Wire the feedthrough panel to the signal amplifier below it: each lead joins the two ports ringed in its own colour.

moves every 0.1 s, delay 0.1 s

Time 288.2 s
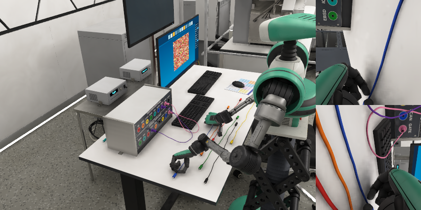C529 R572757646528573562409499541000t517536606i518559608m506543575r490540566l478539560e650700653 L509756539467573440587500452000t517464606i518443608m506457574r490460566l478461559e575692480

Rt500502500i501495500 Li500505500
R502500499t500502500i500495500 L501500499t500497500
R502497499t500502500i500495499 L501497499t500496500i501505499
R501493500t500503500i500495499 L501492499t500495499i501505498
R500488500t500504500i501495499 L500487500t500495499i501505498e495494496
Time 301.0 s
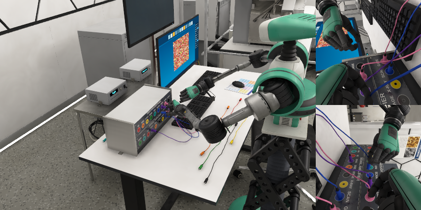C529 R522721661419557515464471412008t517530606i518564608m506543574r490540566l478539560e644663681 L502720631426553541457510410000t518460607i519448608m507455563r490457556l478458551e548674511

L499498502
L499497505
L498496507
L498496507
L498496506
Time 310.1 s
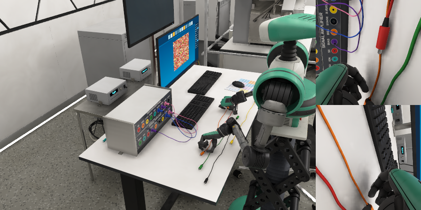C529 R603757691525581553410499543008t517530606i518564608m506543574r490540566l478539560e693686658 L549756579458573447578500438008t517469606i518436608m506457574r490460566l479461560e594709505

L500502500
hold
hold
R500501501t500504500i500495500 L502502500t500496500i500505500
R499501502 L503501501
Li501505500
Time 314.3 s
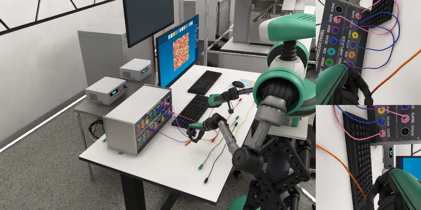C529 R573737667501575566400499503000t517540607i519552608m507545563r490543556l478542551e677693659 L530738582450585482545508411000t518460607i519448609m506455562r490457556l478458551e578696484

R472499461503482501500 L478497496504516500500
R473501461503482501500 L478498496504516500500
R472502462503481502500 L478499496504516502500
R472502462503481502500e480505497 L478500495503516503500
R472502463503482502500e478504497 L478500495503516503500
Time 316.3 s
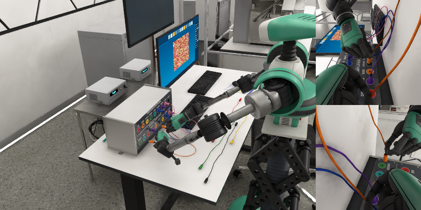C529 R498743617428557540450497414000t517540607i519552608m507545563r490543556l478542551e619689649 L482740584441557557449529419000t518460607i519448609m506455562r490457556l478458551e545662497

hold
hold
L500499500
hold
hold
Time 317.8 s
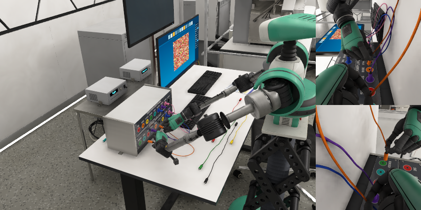C529 R495744618428557539450496414000t517540607i519552608m507545563r490543556l478542551e616687647 L481740584440556557450529419000t518460607i519448609m506455562r490457556l478458551e544663498

R493502499
R494501500
R496501502
R498501505
R499500506
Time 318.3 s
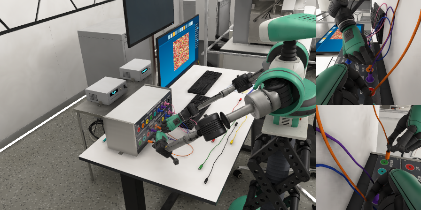C529 R492745618428557539450496414000t517540607i519552608m507545563r490543556l478542551e612686645 L481740584440556557450529419000t518460607i519448609m506455562r490457556l478458551e544663498

R499499506
R498499506
R498499506
R498499505i502491495
hold
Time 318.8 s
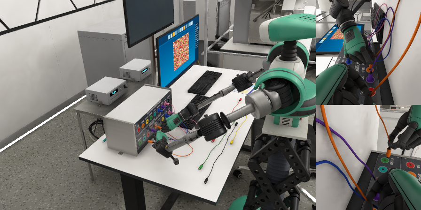C529 R492745620428557539450496414000t517540607i519552608m507545563r490543556l478542551e612685646 L481740584440556557450529419000t518460607i519448609m506455562r490457556l478458551e544663498

hold
hold
R497499502t501512494i502489494m500500501l500500501
R497498502t503520486i504482486m500500502r500499502
R497496502t506529476i507475477r500499501
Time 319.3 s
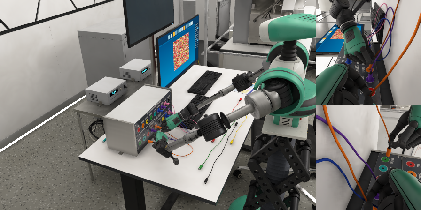C529 R492745620428557539450496414000t517540607i519551608m507545563r490543556l478542551e612684646 L481740584440556557450529419000t518460607i519448609m506455562r490457556l478458551e544663498

R497495502t506530474i507474475m499500500
R497495501t506529475m500500499r500501499
R496495502i507475476
R496495502l501500499
R495496504
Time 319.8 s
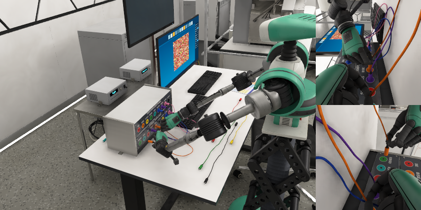C529 R491743620428557539450496413000t518542606i519551607m507545563r490543556l478542552e611683646 L481740584440556557450529419000t518460607i519448609m506455562r490457556l478458551e544663498

R493497505
R492499507
R491499508
R491500508
R490499508i507474477
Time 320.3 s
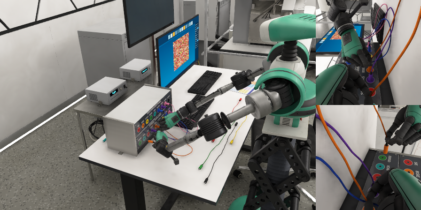C529 R490743621428558539450496413000t518542606i519551607m507545563r490543556l478542551e610682646 L482739584440556557450529419000t518460607i519448609m506455562r490457556l478458551e544663498

R489498509t505528476
R488498511500501501500t505528477
R486498512
R484498513i506474478
R497502501500500500500i506474479
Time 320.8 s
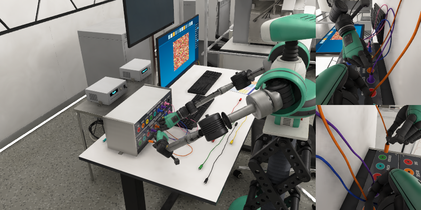C529 R489743621428557539450496413000t518542605i520551605m507545563r490543556l478542551e609681645 L482739584440556557450529419000t518460607i519448609m506455562r490457556l478458551e545663498

Rt505527479
Rt505527477i506474478
hold
hold
hold
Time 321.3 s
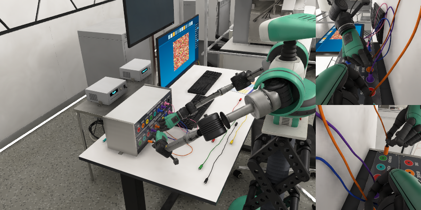C529 R490743621427557539450496413000t518542606i520552606m507545563r490543556l478542551e610683646 L481739584440556557450529419000t518460607i519448609m506455562r490457556l478458551e544663498

R500501500500500499500
R504501497
R504501497
Rt505526477i506475478m500500499
hold
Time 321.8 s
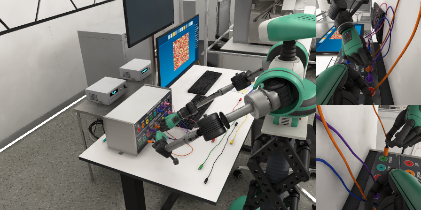C529 R490744621428558539450496413000t518543606i519552607m507545563r490543556l478542551e611683646 L481740585440557557450529419000t518460607i519448609m506455562r490457556l478458551e544663498

Rt506527475i507473476
R502500498
hold
Rt505523481i506478481m500500502r500499501l500500501
R503500498t502509492i502492492m500499506r500498504l501498503
Rt500493499i499507499m500500507r500498508l501498505 L501497500499500499500
R503499497t500487501i498512500m500499506r500499505l501498507 L502494500498500499500
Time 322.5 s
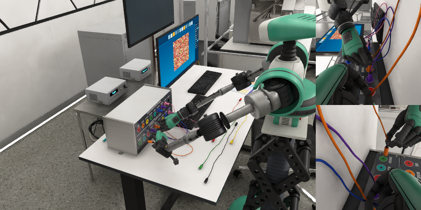C529 R491744621428558539450496413000t518542607i519552607m507544564r490542557l478541552e611683646 L481740585440557557450529419000t518460607i519448609m506455562r490457556l478458551e544663498

R508499494t500486502i498513501 L502491501497501498500
R514498490t500491501i499510501m499500502r500500502 L503490502496501497500
R522498489499500500500t500498499i500502500m499500504l500500502 L502488502495500497500
R531497486498499501500t500501499 L503487502494500497500
R540494482497499502500i500497500r500500502 L503485503494500498500
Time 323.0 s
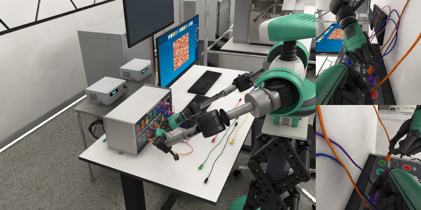C529 R496743617428558538450496413011t518529607i518566608m506544571r490541564l479539559e616687648 L482736585443562554450526417000t518460607i519448609m506455562r490457556l478458551e543657497

R546489479496498502500 L503483504495499500500
R547482479496498502500i500499500r500499501 L503483503496498502500
R545476481495497502500 L503484503496498504500
R535465487494497503500 L502485504498498506500
R522455495494497503500 L500487504499497507500
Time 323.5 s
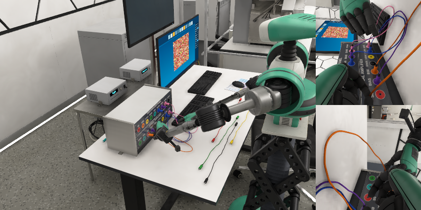C529 R518736607425558531454488412008t518530606i518564608m506543574r490540566l479539560e637695655 L484728586441566547452517414000t518460607i519448609m506455562r490457556l478458551e542649493

R503452506494497502500 L500490503500498507500
R486456516494496502500 L499490503501498508500
R471473522494496502500 L498492504501498508500
R462495526494497502500 L497493503501498507500
R461508524495498501500 L496494503501499505500
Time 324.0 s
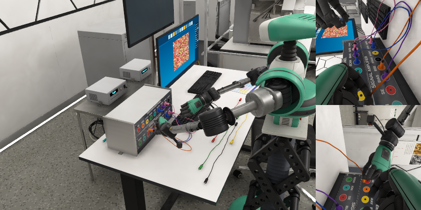C529 R518715610420557521460476411008t518530606i518564608m506543574r490540566l479539560e637684667 L483722588431557544454511412000t518460607i519448609m506455562r490457556l478458551e544651488

R465511521496499501500 L495495503
R473510515498499501500 L495497503
R481508511499499501500 L496498502
R489505507 L498499501
hold
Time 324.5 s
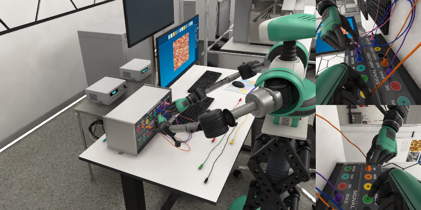C529 R502720620419556515463471412008t518530606i518564608m506544574r490540566l479539560e623675667 L481720590428554544454510412000t518460607i519448609m506455562r490457556l478458551e544652488

hold
hold
hold
hold
hold
L501500500
